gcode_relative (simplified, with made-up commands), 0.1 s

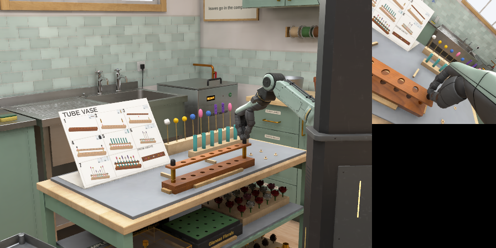R 412 246 139, 1 1 -100, 77 64 1, 0, tips 19 54 146, 30 62 150, 4 55 147, -13 49 71. Base. Camera -1382 484 592, 98 0 -22, 0 -100 -1

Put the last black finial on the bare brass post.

G91 G1 X2.0 Y3.4 Z14.8
M100 (thumb) -1.5 -17.0 4.4
M100 (index) 1.9 11.1 1.9
M100 (middle) -0.2 11.3 2.6
M100 (ring) 0.0 -0.2 2.6
